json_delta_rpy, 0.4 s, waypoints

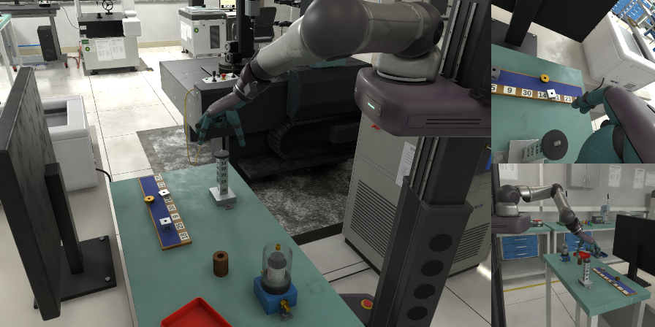R 491 -64 1035, 0 0 -100, 99 -14 0, 96, tips 15 -10 124, 23 103 125, 6 104 125, -10 40 66, -22 39 60. Base. Camera 455 854 1455, -3 -88 -47, -100 3 1

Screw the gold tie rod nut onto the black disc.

{"arm": {"position": {"x": 47.7, "y": 8.4, "z": 24.0}, "rotation": {"roll": -0.1, "pitch": 0.1, "yaw": 2.7}, "grip": 0.60, "thumb": {"thumb_x": 0.1, "thumb_y": 23.2, "thumb_z": 0.3}, "index": {"index_x": 0.9, "index_y": -22.0, "index_z": 0.3}, "middle": {"middle_x": 0.0, "middle_y": -21.6, "middle_z": -0.1}, "ring": {"ring_x": 0.0, "ring_y": -0.1, "ring_z": -0.6}, "little": {"little_x": 0.7, "little_y": 0.1, "little_z": -0.6}}, "base": {"forward": -0.2, "left": 0.1, "turn_left": 0.0}}
